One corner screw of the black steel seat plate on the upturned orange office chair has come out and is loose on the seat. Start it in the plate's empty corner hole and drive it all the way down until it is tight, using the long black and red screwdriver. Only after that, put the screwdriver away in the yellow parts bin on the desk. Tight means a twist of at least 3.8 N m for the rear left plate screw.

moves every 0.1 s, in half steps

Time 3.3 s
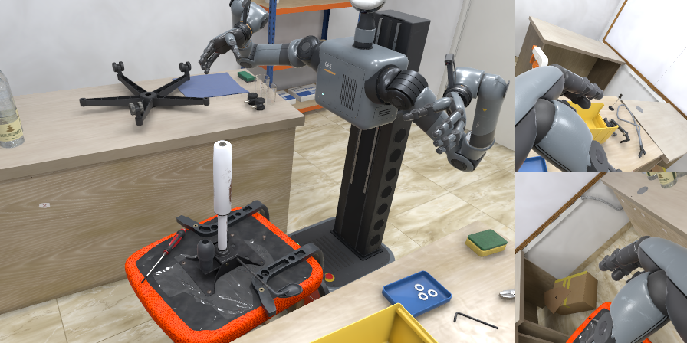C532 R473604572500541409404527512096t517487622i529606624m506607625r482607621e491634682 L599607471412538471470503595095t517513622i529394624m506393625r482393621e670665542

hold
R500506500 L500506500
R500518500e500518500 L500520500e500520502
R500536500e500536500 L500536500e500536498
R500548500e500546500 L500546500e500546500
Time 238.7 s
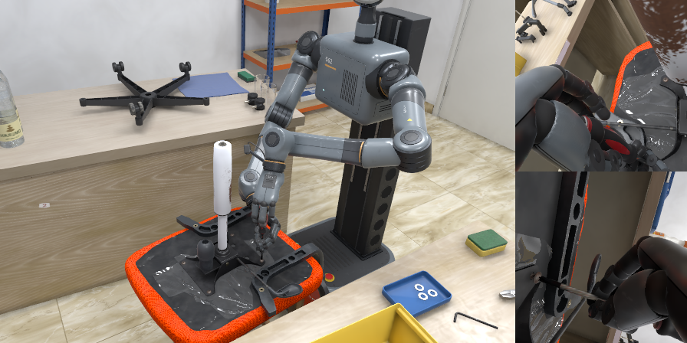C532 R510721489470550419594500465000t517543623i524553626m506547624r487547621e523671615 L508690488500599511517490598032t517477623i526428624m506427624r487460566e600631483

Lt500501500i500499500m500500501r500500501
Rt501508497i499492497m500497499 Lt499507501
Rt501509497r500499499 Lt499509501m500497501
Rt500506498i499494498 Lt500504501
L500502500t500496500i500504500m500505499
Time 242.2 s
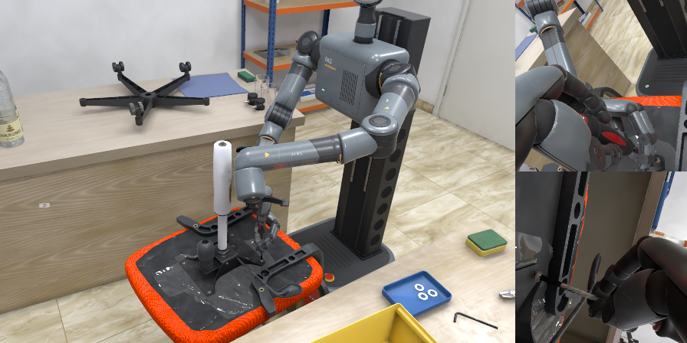C532 R509722489470550419594500465000t517544623i524553625m506547625r487547620e522671615 L509690488501600510493510401028t519475623i526431624m506428624r487458558e582622486

L502498498499384490500i501488500m500493500r500502506
Rt501508497i499492497m500497498 L500498500499384490500i500496500m500498500r500501506
Rt500505498i499493498m500498499r500501500 L500498502499388492500m500501500r500500504e595456483
L500498502501404494500r500500503
Re502498498 L500498500500418496500e549448498
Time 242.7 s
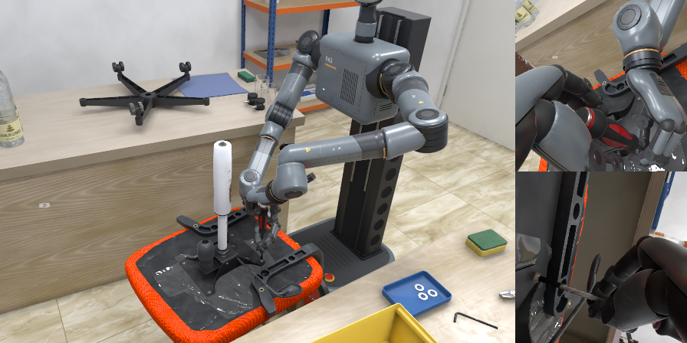C532 R510721489470550419594500466000t517543623i524553626m506547625r487548620e523671614 L509690488502599510581504441044t517483623i526422624m506423624r487460566e608613480

L500500500498426496500r500500501
L500498502498432496500
L500498504500440496500
L500500504500444496500
L500500504498442496500e526530499
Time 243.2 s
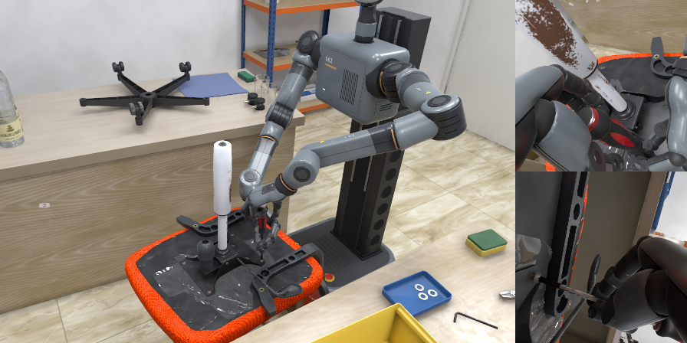C532 R510721489470550419594500466000t517543623i524553626m506547625r487548620e523671614 L509690488502599511600499494044t517483623i526422624m506423624r487460567e614606480

Re498504502 L500502504499430494500e524562501
L500500502499416494500
Rr500501500 L498498500497404494500
L496498502497394492500t500495500i500502501m500502500r500500499
L496498502497388490500t499498500r500500501
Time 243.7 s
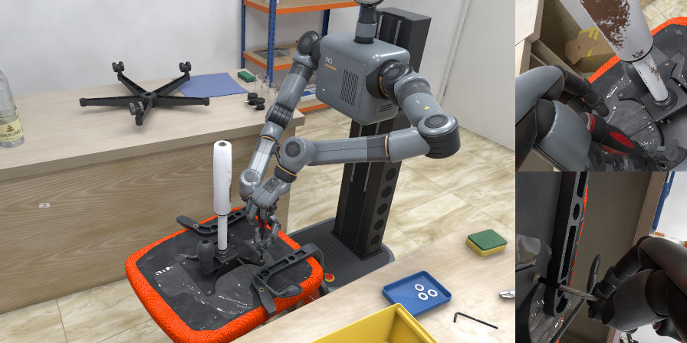C532 R510721489470550419594500466000t517543623i524553626m506547625r487549620e523671615 L509690488501599511570491571043t517483624i526423624m506423624r487460566e612619480

L498500502497384488500t499496500i500505500m500504500r500500501
L500498502497412490500t500497500i500502500m500502500r500500501
Rr500501500 L500500502497458494500t501491499i500504499m500504499r500500497
L502500502t500499500i500501500m500501500r500500499
L502498500500498498500t500495499i500504499m500503499r500500499
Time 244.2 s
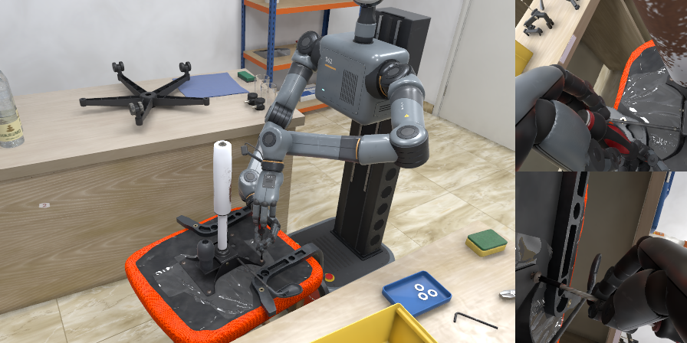C532 R510721488470550419594500465000t517543623i524553626m506547625r487549620e523671614 L508690488501599510514490598031t517476623i526428624m506428624r487460565e599627482

Rt501508497i499492497 Lt500503500i500500501m500500501r500500501
Rt501507498i499493498 Lr500500501
Rt501508497i499493497 L500500502500502500500i500504501m500504501
Rt500507498r500501500 L500500502500504500500i499510499m500510500
L500500500500506500500i499508499m500511500
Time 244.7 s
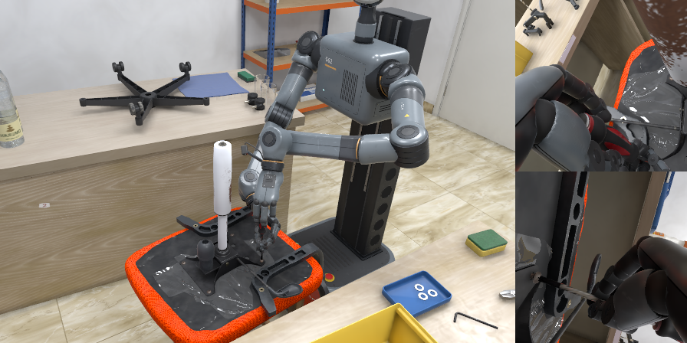C532 R510721489470550419594500466000t517543623i524553625m506547625r487550620e523671615 L508690488501599510515489598030t517479623i525432625m506432625r487460567e599627482

L500500500500510502500i499507499m500506499
L500502500500536504500t500498500i500501500m500500499
L502502500501574506500t500491499i500502499m500501498r500500499
L504502500503602508500t501485497i500504498m500504498r500500497e578458489
Rr500501500 L506500499503614510500t501484497i499507498m500506498
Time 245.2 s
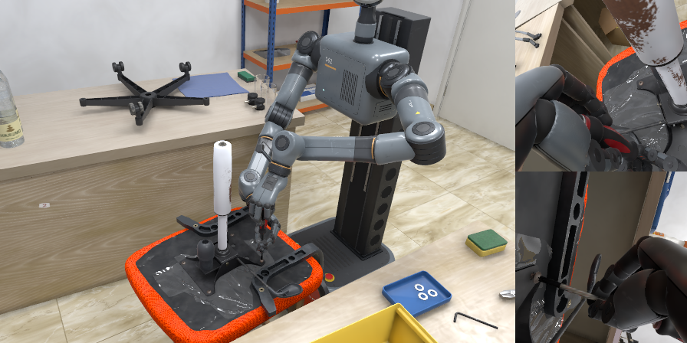C532 R510721489470550419594500466000t517543623i524553625m506547625r487551620e523671615 L508690488502599510552490585023t517477623i525437624m506437624r487460566e609622480

L504500498503606512500t499486497i499508498m500507498r500500497
L502500500503592510500t496487497i499509498r500500497e536460500
L502500498501582510500t495487497m500505499r500500497
L502500496501574508500t494487497r500500497
Ri499493498r500501500 L502500496501570506500
